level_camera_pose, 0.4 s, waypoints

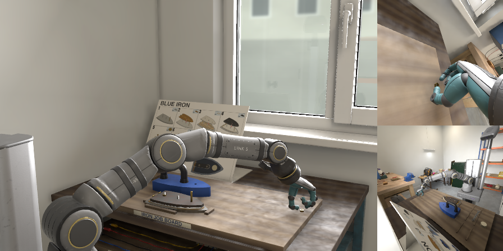R 323 475 1123, 0 100 0, 97 0 26, 10, tips 14 24 90, 15 55 91, 5 37 62. Base. Camera 498, 0 19 98, 100 1 0
R581619531500600500597500526010t500500500i500500500m500500500 B500500500

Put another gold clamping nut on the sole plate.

R581622531500600500597500525010t500501501
